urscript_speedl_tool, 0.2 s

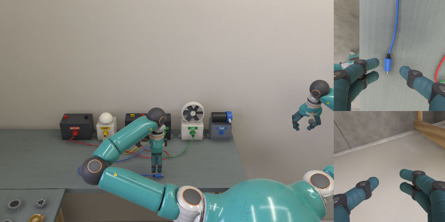R 624 767 1194, 6 95 29, -98 0 21, 32, tips 0 -25 145, 12 24 147, -12 24 146. L -34 844 1007, -2 100 1, -8 -1 100, 31, tips 0 25 145, 12 -24 147, -12 -24 146. Base. Camera 905, 1 50 86, 100 -1 0

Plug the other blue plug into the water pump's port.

speedl(in_tool([0.000, 0.000, 0.000, 0.00, 0.00, 0.00]), a=5) # right
rq_move(190) # right
set_thumb([0.000, 0.000, 0.000]) # right
set_index([0.000, 0.000, 0.000]) # right
set_middle([0.000, 0.000, 0.000]) # right
speedl(in_tool([0.001, -0.003, 0.002, 0.03, 0.02, 0.01]), a=5) # left
rq_move(191) # left
set_thumb([0.000, 0.000, 0.000]) # left
set_index([0.000, 0.000, 0.000]) # left
set_middle([0.000, 0.000, 0.000]) # left
set_base([0.000, 0.000, 0.00])
